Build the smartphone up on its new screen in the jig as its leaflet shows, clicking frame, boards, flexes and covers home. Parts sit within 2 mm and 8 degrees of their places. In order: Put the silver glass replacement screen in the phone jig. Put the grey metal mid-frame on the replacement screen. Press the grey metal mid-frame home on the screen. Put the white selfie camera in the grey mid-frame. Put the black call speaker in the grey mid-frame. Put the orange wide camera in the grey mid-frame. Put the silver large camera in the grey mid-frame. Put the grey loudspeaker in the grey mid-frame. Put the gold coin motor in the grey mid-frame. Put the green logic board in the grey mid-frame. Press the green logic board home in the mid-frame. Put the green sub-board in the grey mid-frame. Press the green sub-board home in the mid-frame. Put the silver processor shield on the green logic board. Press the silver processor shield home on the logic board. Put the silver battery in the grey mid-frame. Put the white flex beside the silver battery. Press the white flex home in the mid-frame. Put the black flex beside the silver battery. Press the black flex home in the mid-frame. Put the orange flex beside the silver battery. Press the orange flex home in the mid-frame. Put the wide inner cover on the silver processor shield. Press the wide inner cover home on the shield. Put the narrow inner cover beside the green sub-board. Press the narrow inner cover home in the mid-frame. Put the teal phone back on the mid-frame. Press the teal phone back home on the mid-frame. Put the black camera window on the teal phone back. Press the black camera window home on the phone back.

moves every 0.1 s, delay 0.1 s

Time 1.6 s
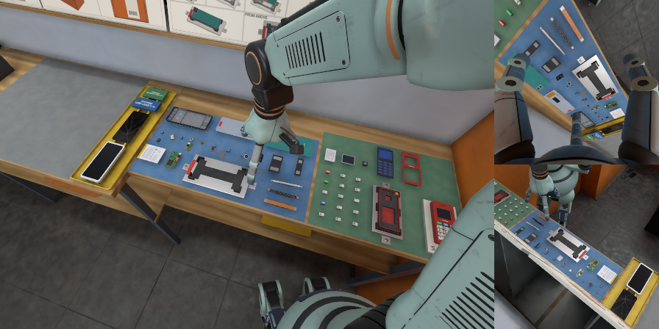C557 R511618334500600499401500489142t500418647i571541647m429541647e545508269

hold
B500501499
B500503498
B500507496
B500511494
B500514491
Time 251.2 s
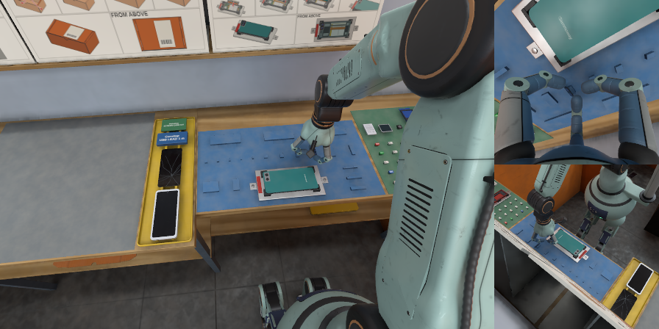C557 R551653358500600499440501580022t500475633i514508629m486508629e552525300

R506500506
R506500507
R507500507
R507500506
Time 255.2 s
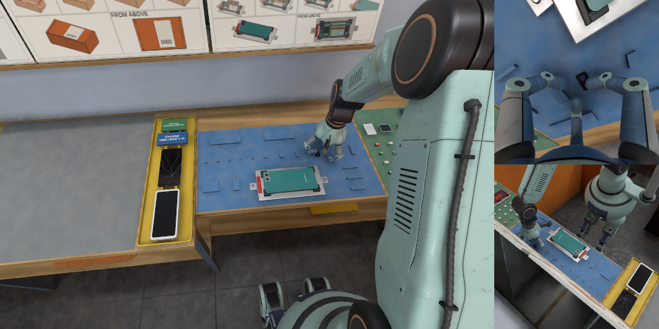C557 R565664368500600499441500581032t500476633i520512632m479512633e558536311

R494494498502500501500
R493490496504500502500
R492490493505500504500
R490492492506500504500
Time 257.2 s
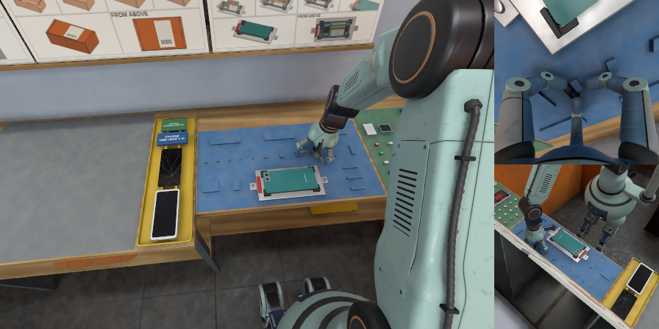C557 R558666369494600508442491581032t500476632i520512632m479512633e557534310

R500500508
R499500507
R499500503
R501498499
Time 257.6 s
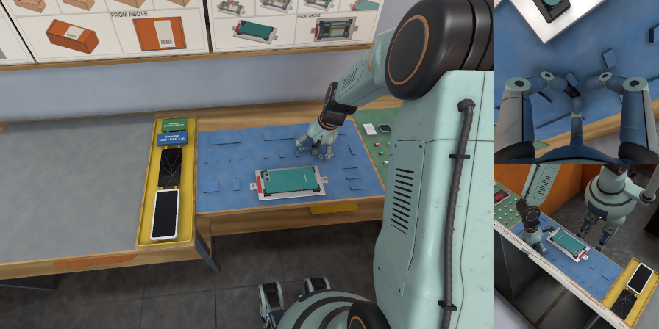C557 R558666372494600508442491581032t500476632i520512632m479512633e557536311

R503494499499500499500
R506490501497500498500
R508488504495500496500
R510489504494500495500
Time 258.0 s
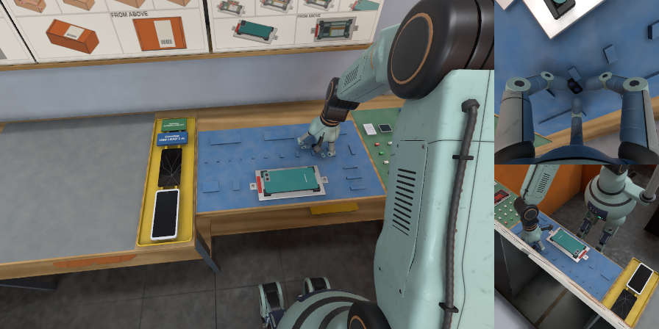C557 R560663372496600505442494581032t500476632i520512632m479512633e557535311

R506493503495500497500
hold
R500500500
hold
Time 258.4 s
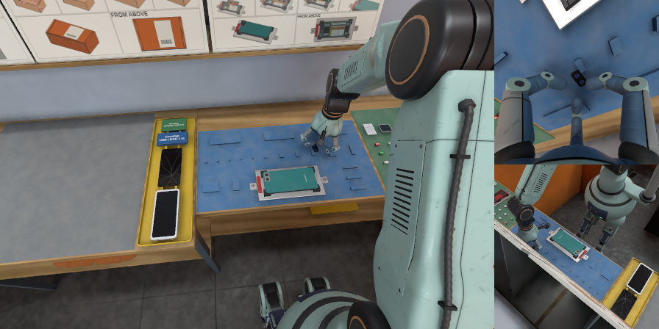C557 R562660373500600499442501581032t500476632i520512632m479512633e557536311

R500501500
R500504500500498500500
R500508501500496500500
R499511501501496500500
R499511501501496500500
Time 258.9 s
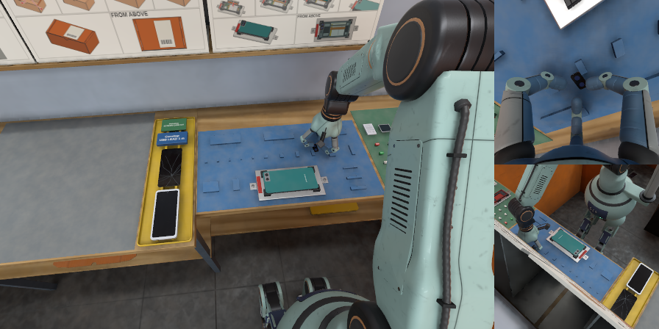C557 R562662373500600499439501580032t500476632i520512632m479512633e557537312

R500508500500497500500
R500506500
R500504500
R500503500
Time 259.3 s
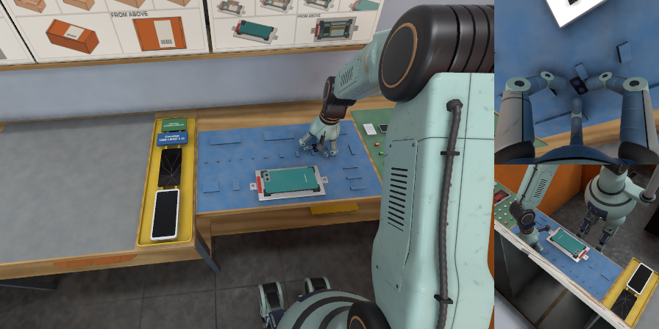C557 R562666373500600500436500577032t500476632i520512632m479512633e557539314

hold
hold
Rt500506500i496498500m504497500
hold
Ri496498500m504498500
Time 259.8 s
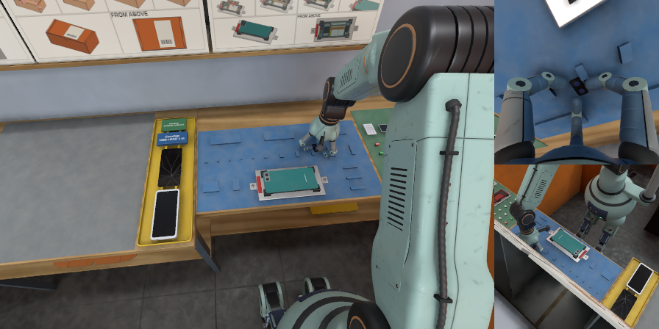C557 R562666373500600500436500577030t500477632i520511632m480512632e557539314

R500501500t500503500i496498500m504498500
Rt500500499i498499499m502499499
Rt500502499i496497498m504497498
Rt500502499i496498498m504498498
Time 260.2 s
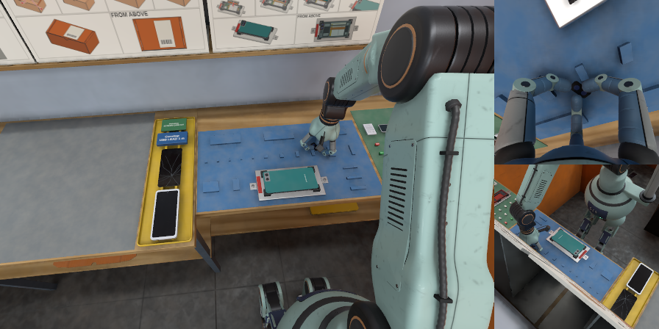C557 R562667373500600500436500577019t500482632i515509632m485509632e557539314

hold
hold
Rt500502499
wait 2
R500496500
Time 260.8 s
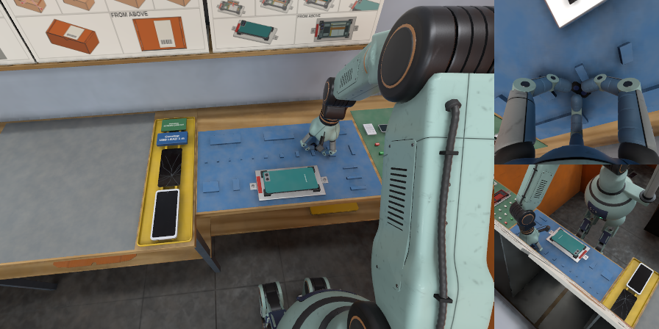C557 R562667373500600500436500577017t500483632i515508632m485508632e557539314

R498491499500501500500
R490486493500504500500
R481482486500507500500m503498498
R470483477500509500500
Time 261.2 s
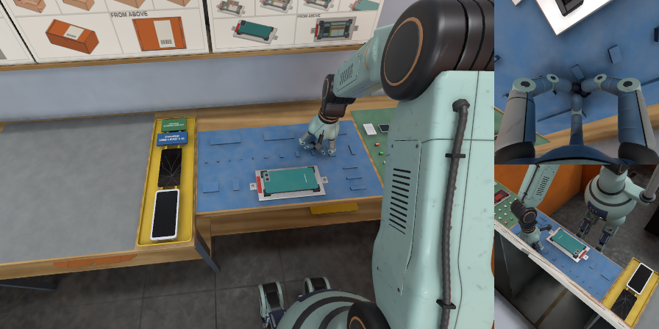C557 R560663372500600500438500579017t500483632i515508632m485508632e556537312

R461487470500510500500
R456493467500510500500i496499498
R455498466499511500500
R455501466499511501500
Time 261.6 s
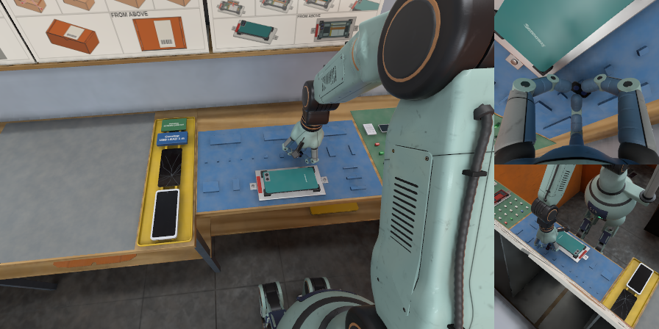C557 R542657358501600501452500588017t500483632i514508632m485508632e549528304

R456501467499511501500
R457501468500511501500
R460502470500510501500
R471503478499508501500
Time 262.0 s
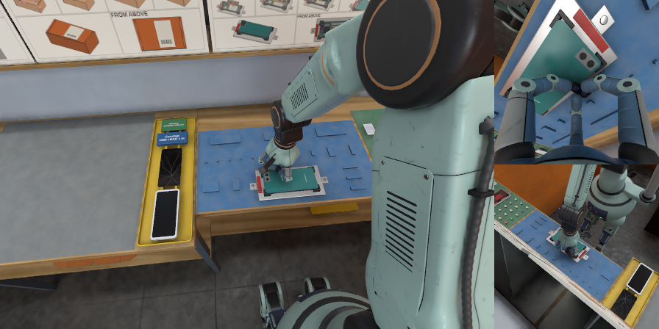C557 R524658344501600501467500594017t500483632i514508632m485508632e540523297

R482503486499507500500
R491502493
R497501498
R500501500500500501500
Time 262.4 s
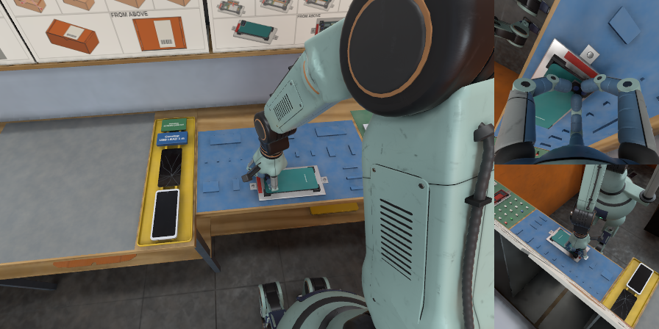C557 R517659338501600500475500597017t500483632i514508632m485508632e536523295

hold
R500500500
hold
R500501500500501500500
R501502500499502500500
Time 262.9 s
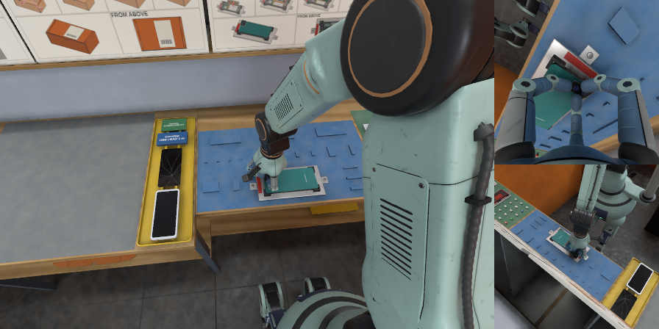C557 R517659338500600500475500597017t500483632i514508632m485508632e536523295

R501502500
R500502500500501500500
hold
hold
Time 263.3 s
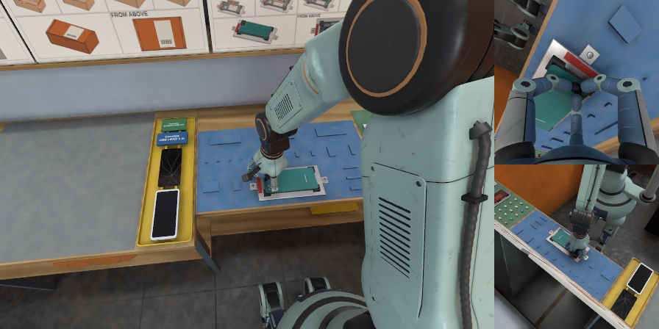C557 R517660338500600499477501597017t500483632i514508632m485508632e536523296

hold
Rt500501499i498500499m502499499
Rt500501500i499500500m501500500
R500501500t500498500i502501500m498501500
Rt500495500i504502500m496502500
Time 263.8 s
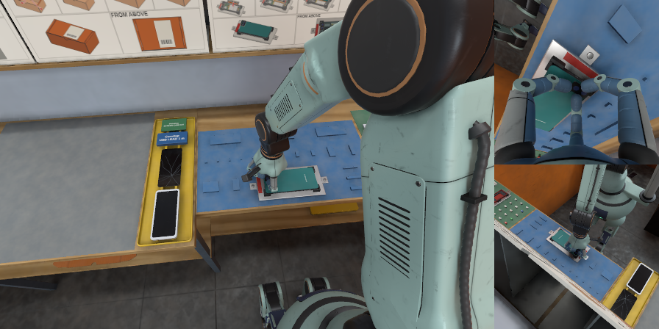C557 R517660338500600499477501597017t500483632i514508632m485508632e536523296

Rt500492500i507504500m493504500
Ri506504501
Rt500496501
Rm499501501
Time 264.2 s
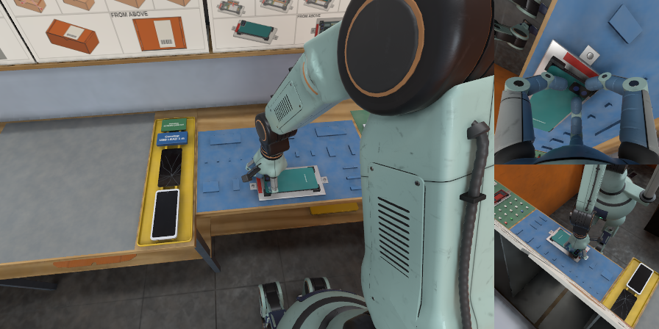C557 R517660338500600499477501597030t500476632i520511632m480511632e536523296

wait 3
Rm499501500
R500499500
R500498500
R498495499
R494493497
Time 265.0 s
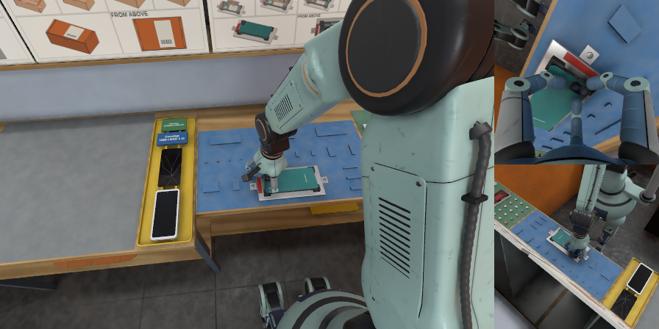C557 R517659338500600499477501597034t500475633i521512632m478513632e536523296

R491493495
R489495493
R490497494
hold
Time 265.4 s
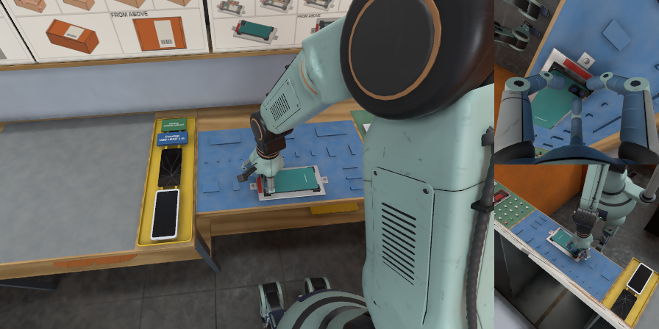C557 R513657336500600500477500597034t500475633i521512632m478513632e535521293

hold
hold
R500504500
R499507500
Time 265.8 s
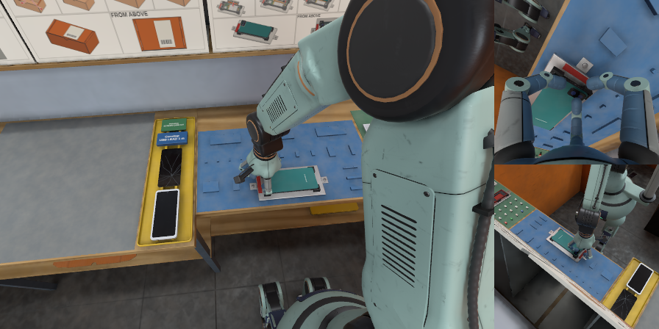C557 R512656336500600500477501597034t500475633i521512632m478513632e534521293

R500507500
R500506500
R500507500
R500508500m501500501
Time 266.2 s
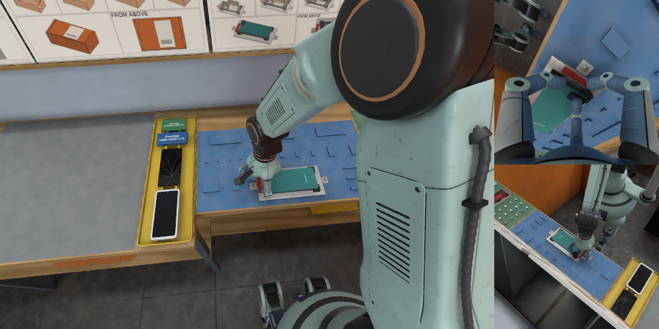C557 R512659336500600499477501597034t500475633i521513632m478513632e534523294

R500509499
R499509499
R499509499m500500504
R499508499
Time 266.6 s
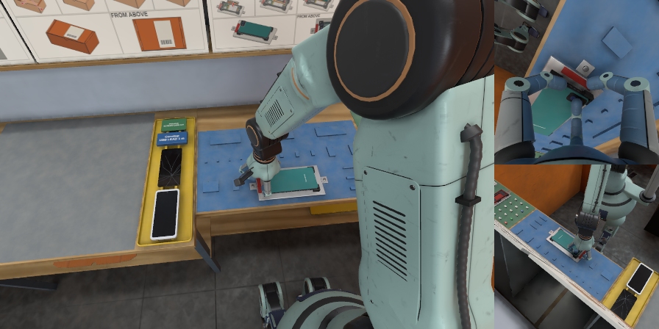C557 R512660336501600500477500597034t500475631i521512632m478512630e533523296

R499502499m500500505
R499495499t500500502m500500506
R499490499t500500501
R500489499m500501503
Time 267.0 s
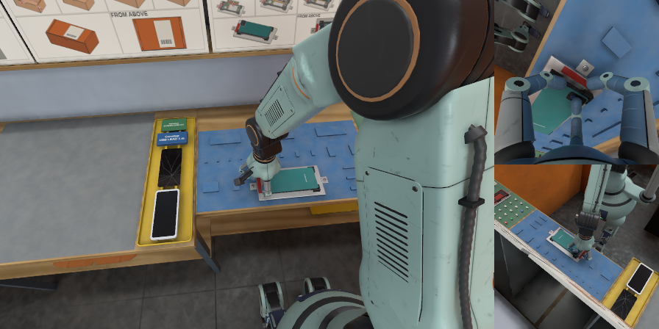C557 R512659336501600500477500597034t500475633i521513632m478512633e534523294

R500492500m500500498
hold
hold
Rm500500499
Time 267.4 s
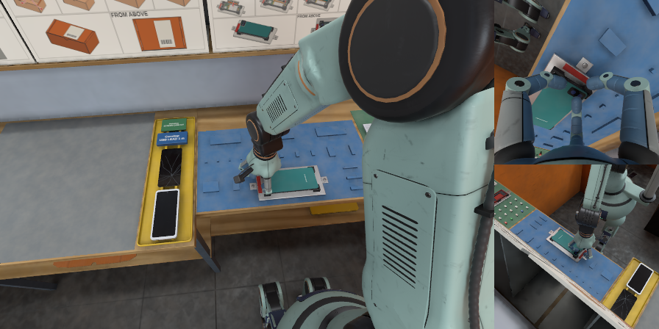C557 R512656336500600500477500597034t500475633i521513632m478512634e535521292

R500499500t500495499i505503500m495503499
R500491499t500491504i513507508m488507508
R501482498t500487508
R502474496
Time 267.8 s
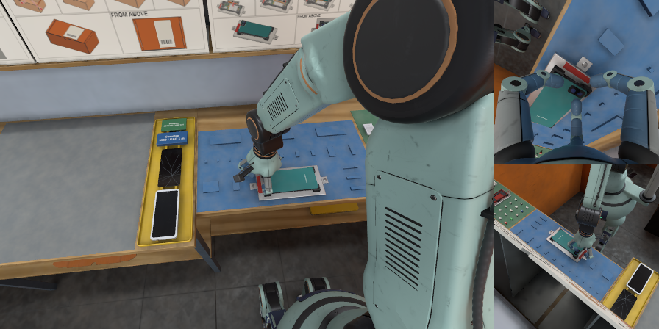C557 R512655335500600499477501597043t500471633i526515634m474515634e535520291

R503470493
R505470489
R508473484t500498501
R511479479t500500499
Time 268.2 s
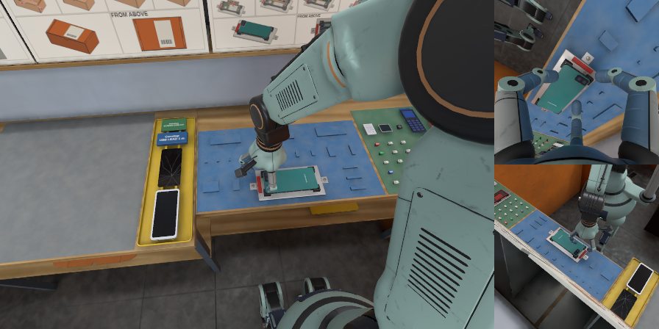C557 R514641332500600500477500597061t500461641i534519640m467519641e539514282

R512485476
R512491475
R511495476
R507498485
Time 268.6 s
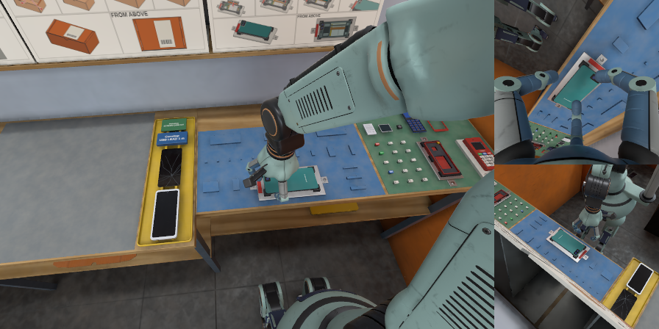C557 R519635321500600500477500597061t500462640i534519640m467519641e545508270

hold
Rt500499501
hold
hold
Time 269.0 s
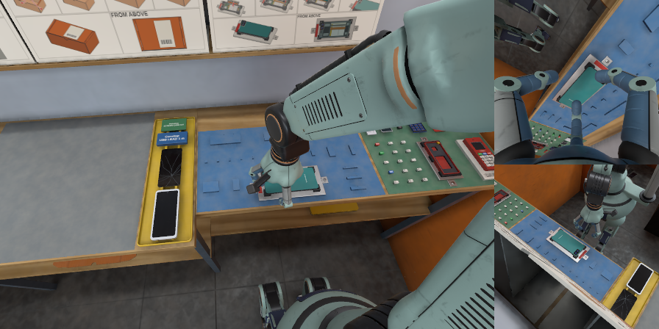C557 R520635319500600500477500597062t500461641i534519640m467519641e546507267

hold
hold
hold
hold
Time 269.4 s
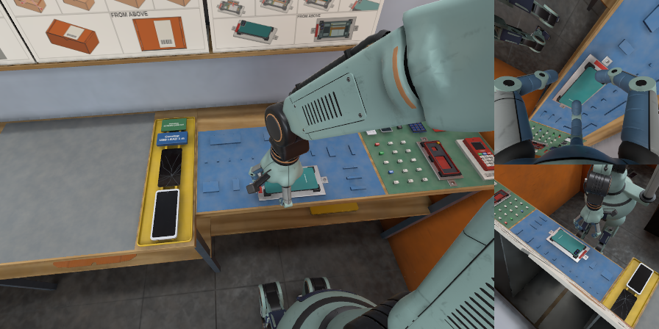C557 R520635319500600499477501597062t500461641i534519640m467519641e546507267

hold
hold
hold
hold
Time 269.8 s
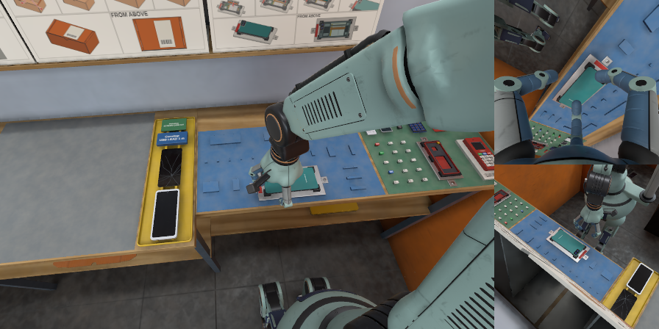C557 R520635319500600499477501597062t500461641i534519640m467519641e546507267

done
